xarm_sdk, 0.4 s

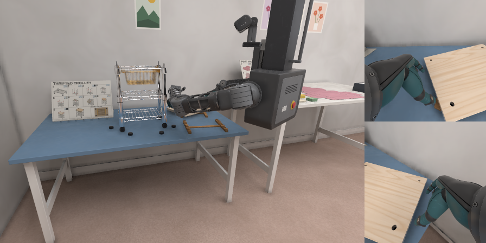R 732 -358 55, 2 41 -91, 100 -5 0, 55, tips 15 -1 124, 15 94 125, 6 43 74, -10 40 66. L 734 26 68, -1 -43 -90, -100 -2 2, 54, tips 15 0 124, 15 -94 125, 6 -44 74, -10 -40 66. Base. Camera -452 1067 529, 68 -64 -34, -68 -73 2
right.set_servo_cartesian([731.6, -358.2, 55.1, -179.8, -24.4, 86.9])
right.set_gripper_position(485)
right.move_thumb(15.1, -1.0, 124.3)
right.move_index(15.4, 94.2, 125.3)
right.move_middle(6.2, 43.4, 74.4)
right.move_ring(-9.9, 40.2, 66.0)
left.set_servo_cartesian([734.2, 26.2, 68.4, 178.9, -25.8, -88.6])
left.set_gripper_position(480)
left.move_thumb(15.0, 0.4, 124.1)
left.move_index(14.8, -93.9, 125.4)
left.move_middle(6.2, -43.6, 74.3)
left.move_ring(-9.8, -40.3, 66.0)
base.move(0.0, 0.0, 0.0)

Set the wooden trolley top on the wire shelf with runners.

right.set_servo_cartesian([731.0, -357.3, 54.7, -179.7, -24.4, 86.9])
right.set_gripper_position(484)
right.move_thumb(15.1, -0.9, 123.9)
right.move_middle(6.1, 43.4, 74.7)
right.move_ring(-9.9, 40.3, 66.2)
left.set_servo_cartesian([746.6, 19.3, 63.5, 180.2, -26.2, -90.1])
left.set_gripper_position(481)
left.move_thumb(14.9, 0.6, 124.0)
left.move_middle(6.0, -43.6, 73.5)
left.move_ring(-9.6, -40.3, 65.2)
base.move(0.1, 0.0, 0.0)
